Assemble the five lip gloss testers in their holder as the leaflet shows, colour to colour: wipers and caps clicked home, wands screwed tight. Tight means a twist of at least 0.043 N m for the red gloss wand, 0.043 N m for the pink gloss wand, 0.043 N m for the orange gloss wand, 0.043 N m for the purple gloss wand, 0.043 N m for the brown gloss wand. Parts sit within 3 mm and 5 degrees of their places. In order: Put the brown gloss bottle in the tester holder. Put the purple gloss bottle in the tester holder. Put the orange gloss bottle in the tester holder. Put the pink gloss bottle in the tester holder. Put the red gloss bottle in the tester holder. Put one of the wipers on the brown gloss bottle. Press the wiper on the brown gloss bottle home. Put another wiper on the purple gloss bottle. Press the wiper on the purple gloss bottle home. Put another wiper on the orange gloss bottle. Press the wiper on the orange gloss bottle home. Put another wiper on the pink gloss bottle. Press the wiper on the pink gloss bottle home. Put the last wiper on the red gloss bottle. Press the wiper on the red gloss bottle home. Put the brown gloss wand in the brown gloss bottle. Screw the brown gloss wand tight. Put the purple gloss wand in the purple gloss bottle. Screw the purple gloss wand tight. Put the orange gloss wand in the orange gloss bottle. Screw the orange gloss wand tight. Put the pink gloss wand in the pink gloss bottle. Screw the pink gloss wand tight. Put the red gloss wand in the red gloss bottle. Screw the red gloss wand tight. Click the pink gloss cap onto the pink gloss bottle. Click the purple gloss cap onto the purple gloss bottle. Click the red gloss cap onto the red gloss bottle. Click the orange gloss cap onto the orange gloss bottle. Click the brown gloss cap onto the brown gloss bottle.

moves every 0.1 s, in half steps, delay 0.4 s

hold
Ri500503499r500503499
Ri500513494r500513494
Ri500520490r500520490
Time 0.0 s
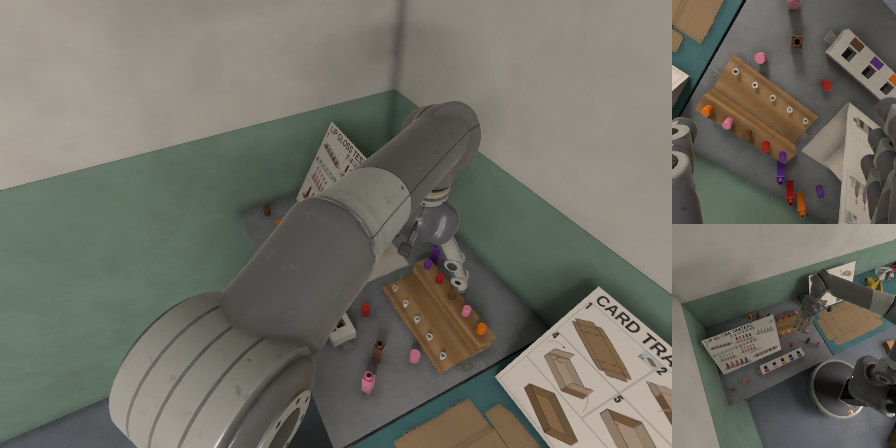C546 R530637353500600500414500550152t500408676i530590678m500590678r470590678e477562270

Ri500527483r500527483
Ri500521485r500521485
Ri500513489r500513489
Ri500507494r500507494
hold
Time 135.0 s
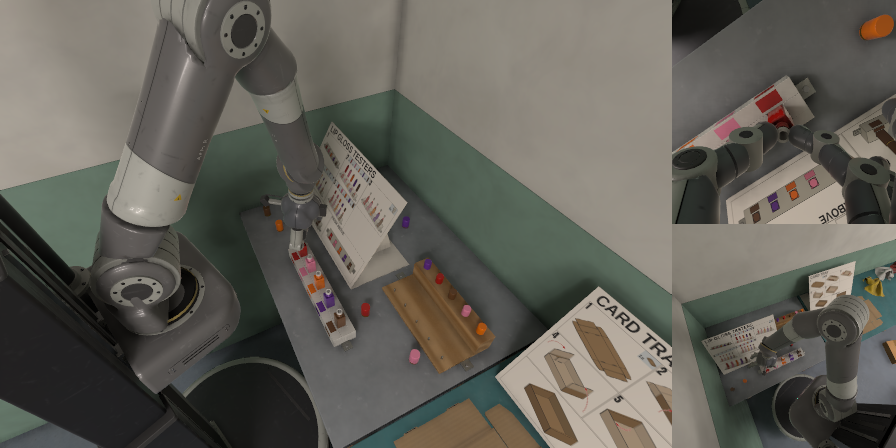C546 R467685413489599509518493598010t500482675i530594676m500515678r470595676e463530360

R500482500t500494500i500515492m500506500r500513493
R501478506t500496500i500520489r500520489
R503480514i500523485
R503488524i500515489r500516489
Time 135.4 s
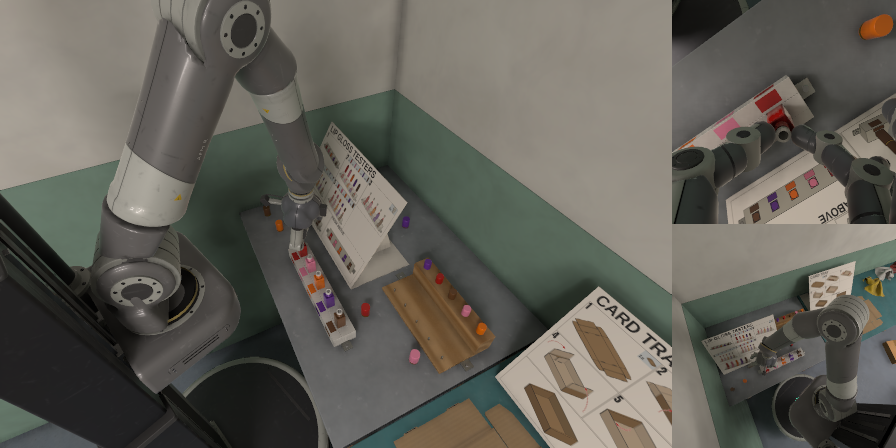C546 R467684413489599509518493598016t500479675i530594676m500518678r470595676e462529359

R505496528i500510492r500511492
R506504523i500506495r500508493
R504510512
R501512506i500502498r500501499
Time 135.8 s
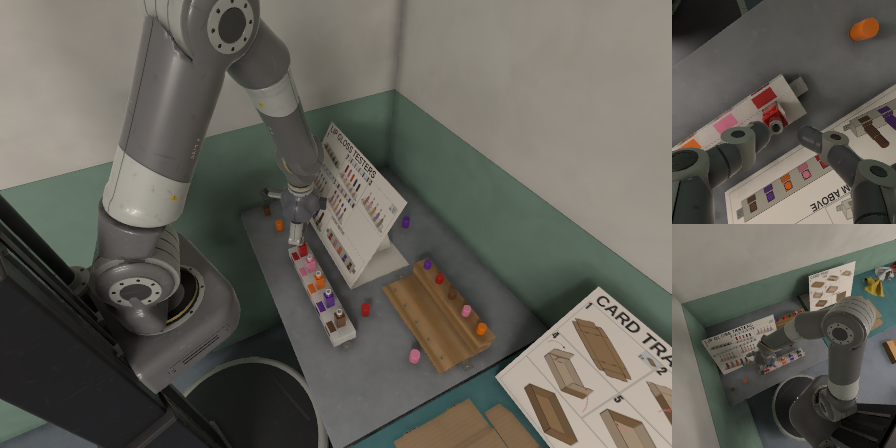C546 R467680416490599509518493598024t500475675i530618662m500522678r470616664e460528358

R499514502r500505496
R497518501t500499501r500505496
R499518502
Rt500498502
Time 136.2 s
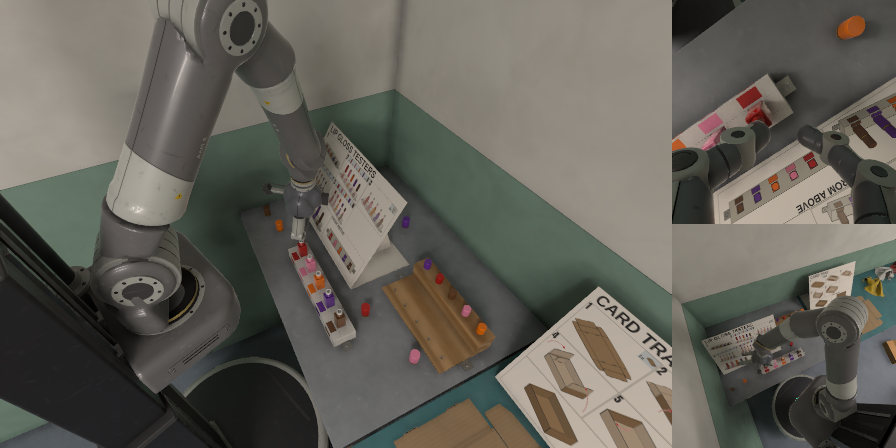C546 R468681419489599509519493598024t500475675i530624658m500523678r470620661e462530361

hold
Rt500497503
Rt500496503
R499514504t500493503m500503500r500502498
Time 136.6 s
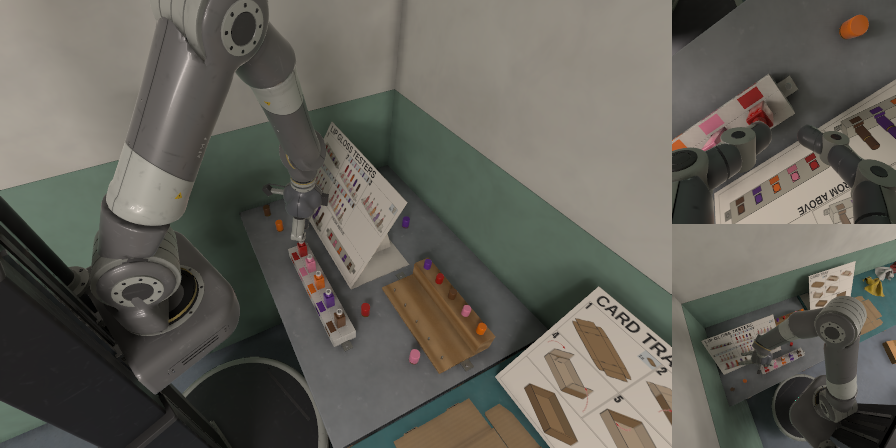C546 R468681419490599508519494598023t500477674i530624657m500523678r470624658e462530362

R498502503t500492503
R501488498t500492503
R507478478t500493503
R515472457501502498500t500498500
R526466433t500502499
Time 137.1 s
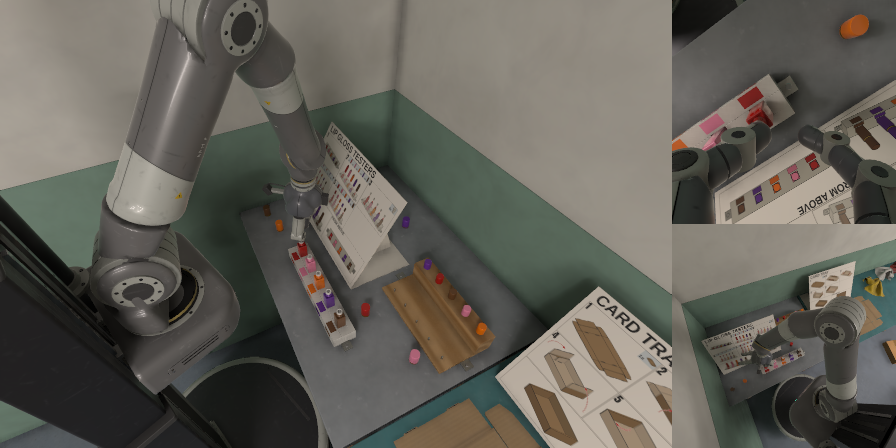C546 R468681419490599508518494598027t500474676i530624657m500525678r470623659e461530361

R536460418499500497500t500503498
R546458408
R549460403498500499500
R553464403498500499500
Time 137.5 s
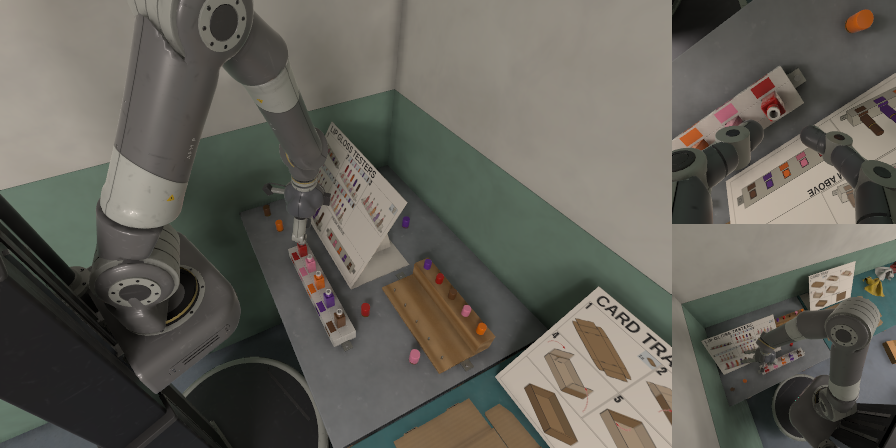C546 R471675410491599509519493598033t500470677i530624657m500525678r470623659e457525352

R559468405498500499500
R564470408497500498500e477492465
R571474413498500496500
R579480416498500496500
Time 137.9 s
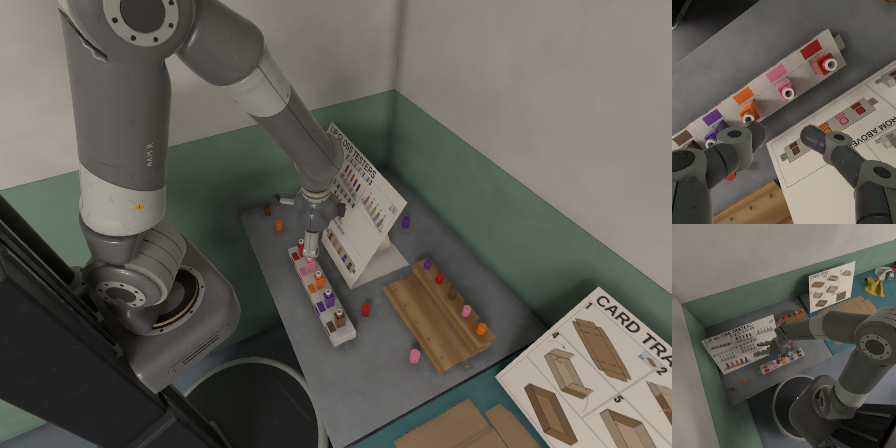C546 R482666390493599509519492598030t500472676i530624657m500525678r470623659e446519340

R586486423497500498500
R595496434495500497500
R602506449496502495500
R607518466
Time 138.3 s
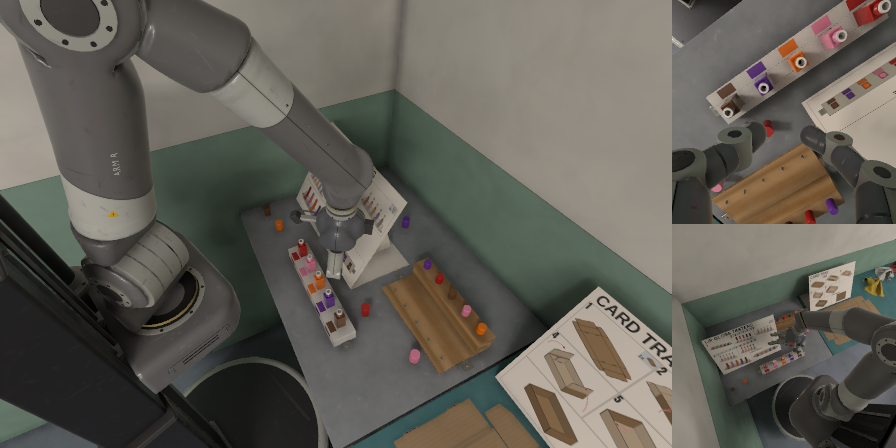C546 R498660370495599509518492598030t500472676i530624657m500525678r470623659e444518332

R610528483498500496500
R611536500497500493500
R607542517
R602544531499500494500
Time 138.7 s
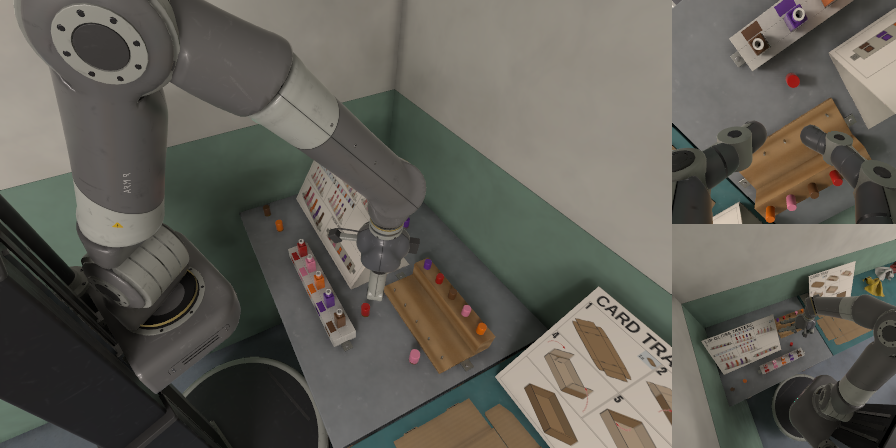C546 R520661359497600508519493598030t500472676i530624657m500525678r470623659e457524326

R601548539
R590544542
R577538540499500494500
R558530532e544546517
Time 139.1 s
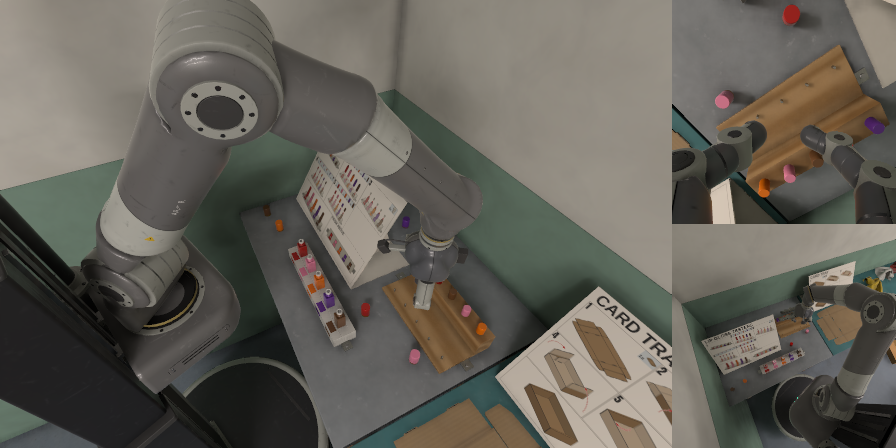C546 R544670361499600507518494598030t500472676i530624657m500525678r470623659e476537326

R541520525
R520510516
hold
hold
